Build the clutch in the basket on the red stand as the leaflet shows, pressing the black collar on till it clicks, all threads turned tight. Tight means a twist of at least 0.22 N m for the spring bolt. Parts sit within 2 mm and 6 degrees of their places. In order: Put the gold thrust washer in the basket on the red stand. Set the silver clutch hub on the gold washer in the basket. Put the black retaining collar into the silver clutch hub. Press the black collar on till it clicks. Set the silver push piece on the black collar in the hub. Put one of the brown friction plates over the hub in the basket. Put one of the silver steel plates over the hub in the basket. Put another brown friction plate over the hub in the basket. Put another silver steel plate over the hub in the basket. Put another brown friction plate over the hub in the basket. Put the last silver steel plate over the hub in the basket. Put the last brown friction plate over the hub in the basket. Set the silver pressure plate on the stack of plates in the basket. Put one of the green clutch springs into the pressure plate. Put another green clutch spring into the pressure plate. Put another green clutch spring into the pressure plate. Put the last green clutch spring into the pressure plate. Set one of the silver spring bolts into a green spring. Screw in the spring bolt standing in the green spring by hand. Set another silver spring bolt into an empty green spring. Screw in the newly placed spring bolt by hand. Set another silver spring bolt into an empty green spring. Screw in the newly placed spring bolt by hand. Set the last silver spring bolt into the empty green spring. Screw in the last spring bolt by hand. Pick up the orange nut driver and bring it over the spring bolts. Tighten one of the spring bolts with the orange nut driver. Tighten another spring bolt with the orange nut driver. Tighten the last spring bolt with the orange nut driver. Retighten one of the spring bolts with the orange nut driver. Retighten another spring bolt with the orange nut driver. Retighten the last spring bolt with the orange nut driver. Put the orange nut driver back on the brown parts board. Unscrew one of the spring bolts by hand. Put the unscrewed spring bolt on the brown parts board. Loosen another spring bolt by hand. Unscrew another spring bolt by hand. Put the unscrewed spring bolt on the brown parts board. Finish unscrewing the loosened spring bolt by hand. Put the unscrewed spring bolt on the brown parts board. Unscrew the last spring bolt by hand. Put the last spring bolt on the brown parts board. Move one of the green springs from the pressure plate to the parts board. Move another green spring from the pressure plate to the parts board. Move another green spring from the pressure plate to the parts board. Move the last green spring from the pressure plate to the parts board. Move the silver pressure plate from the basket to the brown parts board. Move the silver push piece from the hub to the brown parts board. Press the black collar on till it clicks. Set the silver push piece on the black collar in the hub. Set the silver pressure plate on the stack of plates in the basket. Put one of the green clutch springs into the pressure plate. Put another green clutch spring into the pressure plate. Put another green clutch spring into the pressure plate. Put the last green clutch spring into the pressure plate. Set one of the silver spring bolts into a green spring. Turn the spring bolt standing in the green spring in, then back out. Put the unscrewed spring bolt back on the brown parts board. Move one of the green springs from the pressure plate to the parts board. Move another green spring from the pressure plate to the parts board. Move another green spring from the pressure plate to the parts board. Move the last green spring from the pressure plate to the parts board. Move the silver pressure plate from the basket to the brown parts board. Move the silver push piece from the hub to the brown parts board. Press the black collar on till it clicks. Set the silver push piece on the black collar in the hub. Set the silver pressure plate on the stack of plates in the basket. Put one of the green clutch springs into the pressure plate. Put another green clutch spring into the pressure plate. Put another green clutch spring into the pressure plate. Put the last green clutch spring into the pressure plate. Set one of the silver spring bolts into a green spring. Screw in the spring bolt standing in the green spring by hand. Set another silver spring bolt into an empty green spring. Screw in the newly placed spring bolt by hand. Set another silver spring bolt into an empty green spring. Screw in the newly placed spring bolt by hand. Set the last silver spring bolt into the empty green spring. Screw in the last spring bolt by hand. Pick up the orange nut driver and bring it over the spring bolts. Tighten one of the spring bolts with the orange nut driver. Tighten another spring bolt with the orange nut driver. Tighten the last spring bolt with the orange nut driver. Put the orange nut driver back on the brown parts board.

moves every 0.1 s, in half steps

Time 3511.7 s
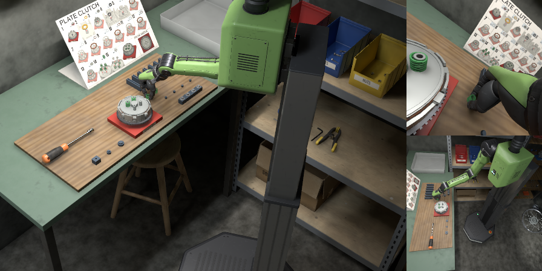C543 R461853689500600500427500568005t515531625i516558627m507543574r490540566e547785652

R502498500t501508497i501493496
R500486500500502500500t501510498i501491498m500500497r500500497
R500472498m500500497r500500497
R498460492m500500497
R497454482i502490497m500500497r500500497
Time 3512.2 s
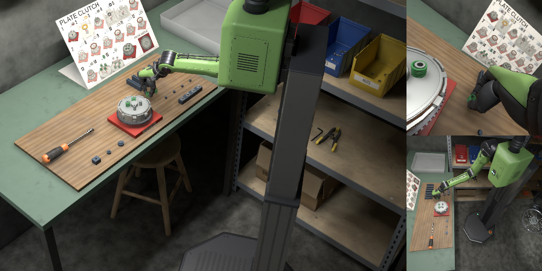C543 R461848689500600500427500569004t515532625i516558627m507543569r490540561e549785652

R492442460502492500500
R489434439502482500500m500500497r500501498
R487432419502476500500
R487432411502474500500
R489442406500474498500i501491497m500501498r500501499
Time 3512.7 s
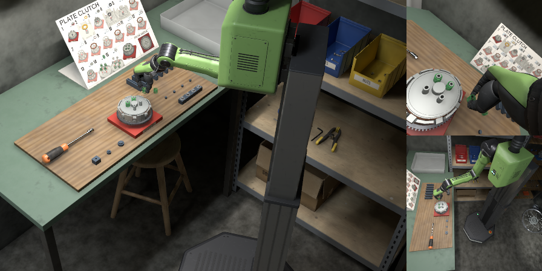C543 R458832673500600502418498557004t515531625i516557626m507544566r490541559e552787647

R489456410498476498500
R490474428496482500500
R493486450496488500500
R497496474
R497498490
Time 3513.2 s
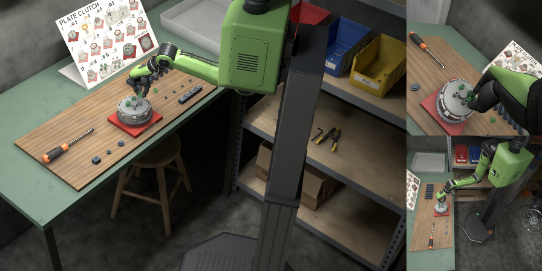C543 R457825658500600500411500545005t515531625i516557626m507545564r490542558e551789637

hold
hold
hold
R500504498502498504500
R502506498504494506500
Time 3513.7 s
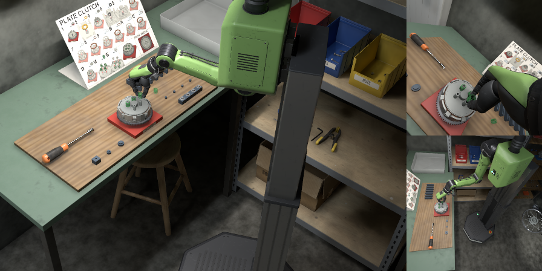C543 R456825658498600500410498544005t515531625i516557626m507545564r490542558e551790636

R504508498505492510500
R504508498507492512500
R504508498507492512500
R504506496507492512500
R504506496507492512500
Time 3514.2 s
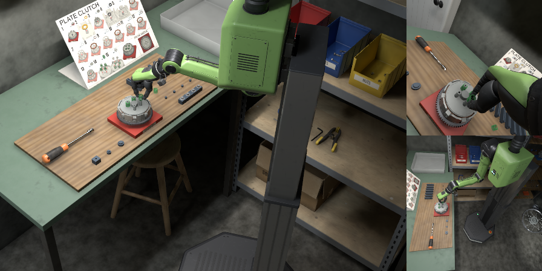C543 R457827657489599506408487537005t515531625i516557626m507545564r490542558e557789635

R504506496507492512500
R504506496505494510500
R504508496504494508500
R500508498
R496508500
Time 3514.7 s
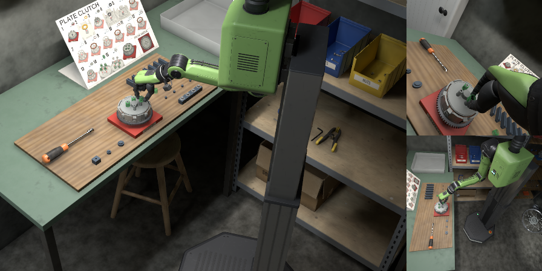C543 R457829657482598509407480532005t515531625i516557626m507545564r490542558e561789634

R494504502498502498500
hold
R496500502496504496500
R496500502496504494500
R496500502496504494500t502509498
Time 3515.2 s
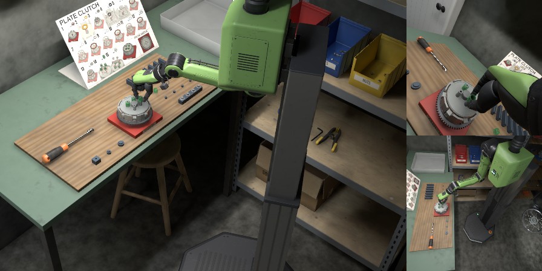C543 R456829657485599507408484535005t515531625i516557626m507545564r490542558e559789635

R496502500496504492500
R496502500495506490500
R496502502493508488500
R498502502493508488500
R498504502493506490500
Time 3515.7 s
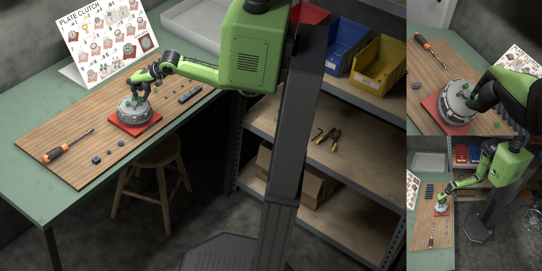C543 R456830657494600502409494541005t516531625i516557626m507545564r490542558e554790635

R498504500495506490500
R498506500495506490500
R498508500496504492500
R500514500
hold
